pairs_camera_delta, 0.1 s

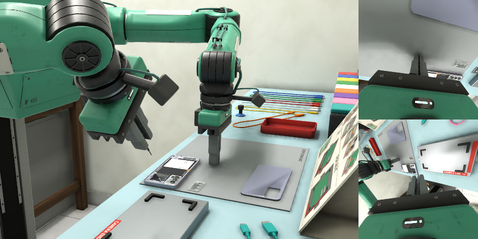R -57 27 596, 26 58 77, -31 81 -50, 8. L 80 90 905, -1 96 27, -36 25 -90, 2. Base. Camera 337, 0 -97 -26

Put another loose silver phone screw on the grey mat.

R: position x=+0 y=+0 z=+0 grip=-8 | L: position x=+0 y=+3 z=+0 rotation rx=-0.1 ry=+0.0 rz=-0.2 grip=+4 | base forward=+0 left=+0 turn_left=+0.0
